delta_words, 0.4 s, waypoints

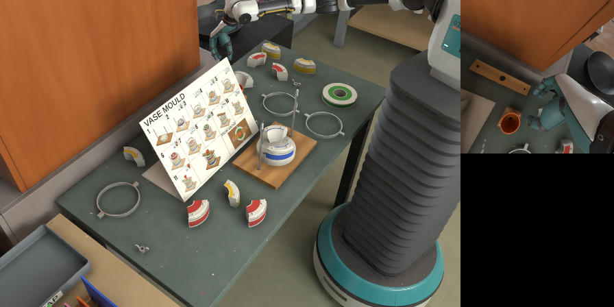R -23 970 1436, 18 92 -34, -70 36 61, 48, tips 15 15 124, 24 78 125, 7 78 125, -10 40 66, -21 39 60. Base. Camera 1148, 0 72 69, 100 0 0

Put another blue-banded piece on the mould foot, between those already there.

R right 25 down 35 away 25 tipnear 1 cw 30 tipright 5 open 1t500500500i500500500r500500500l500500500 B500500500
